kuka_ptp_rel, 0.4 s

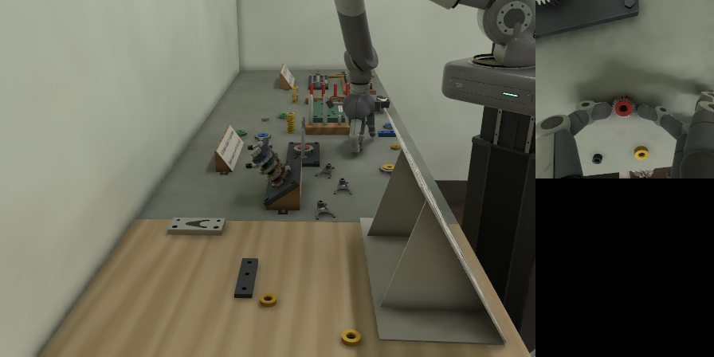R joints 49 61 -44 120 69 44 -19, 72 -435 10, 0 0 -100, -81 -59 0, 39, tips 0 -32 158, 30 122 159, 0 30 160, -30 123 159. Torso joints 866. Base. Camera 1195 663 552, -53 -76 -38, -81 58 -3

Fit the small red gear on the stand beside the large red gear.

PTP_REL {A1 -0.03, A2 -0.07, A3 -0.04, A4 0.06, A5 -0.03, A6 0.01, A7 0.00}
GRIP(28.0)
SET_thumb({thumb_x 0.0, thumb_y 4.8, thumb_z 0.1})
SET_index({index_x 0.0, index_y -0.5, index_z 1.4})
SET_middle({middle_x 0.0, middle_y -4.6, middle_z 0.1})
